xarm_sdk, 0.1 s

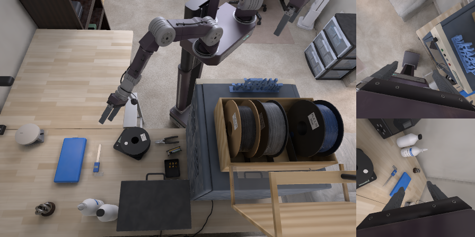R -45 -825 1185, 2 -82 -58, 23 -56 80, 71. L 339 -51 1541, 0 0 -100, 0 -100 0, 110. Camera 490 -910 2093, -28 34 -90, 72 69 4
right.set_servo_cartesian([-45.2, -825.1, 1185.4, 125.9, 10.3, 8.7])
right.set_gripper_position(549)
left.set_servo_cartesian([339.5, -51.3, 1540.8, -179.9, 0.0, 0.0])
left.set_gripper_position(850)

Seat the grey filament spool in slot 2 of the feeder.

right.set_servo_cartesian([-32.3, -841.4, 1244.6, 123.6, 11.5, 3.5])
left.set_servo_cartesian([339.3, -51.0, 1540.8, -180.0, 0.0, 0.0])
